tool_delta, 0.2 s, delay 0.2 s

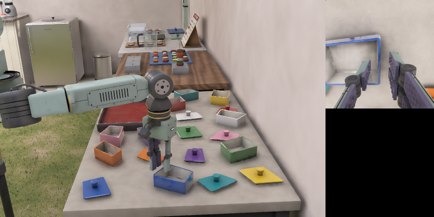R -24 531 958, -1 100 0, -82 0 57, 28. Base. Camera 1409, -1 35 94, 100 4 0

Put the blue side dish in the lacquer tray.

R500500518500499500472
